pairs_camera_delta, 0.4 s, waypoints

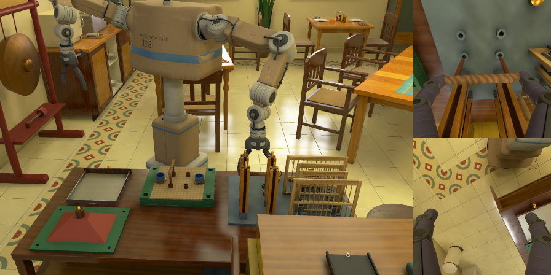R -605 -243 1596, 1 88 47, 84 25 -48, 126, tips 0 -74 146, 0 74 147. L 188 134 1335, 0 95 31, 100 2 -6, 103, tips 0 60 147, 0 -59 147. Base. Camera 854, -1 -88 -47

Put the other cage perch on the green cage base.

R: position x=+0 y=+0 z=+1 rotation rx=-0.1 ry=+0.0 rz=-0.1 index index_x=+0 index_y=+0 index_z=+0 | L: position x=-35 y=-44 z=-14 rotation rx=+0.0 ry=+10.6 rz=+5.5 grip=-15 thumb thumb_x=+0 thumb_y=-37 thumb_z=-2 index index_x=+0 index_y=+55 index_z=-9
